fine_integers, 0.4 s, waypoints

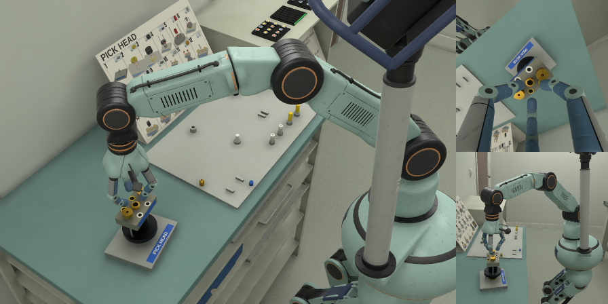R 368 509 189, 0 1 -100, 79 61 0, 31, tips 0 -23 147, 20 12 147, -20 12 146. Base. Camera -285 889 1041, 49 -52 -70, -72 -69 1
36787,50913,18893,-13882,-28087,-114,3099,0,-2344,14684,2039,1156,14699,-2048,1174,14631,0,0,0

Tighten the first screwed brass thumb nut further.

37186,49918,18770,-3399,-31118,-71,3099,0,-2288,14687,1951,1085,14690,-2081,1124,14658,-7,46,0
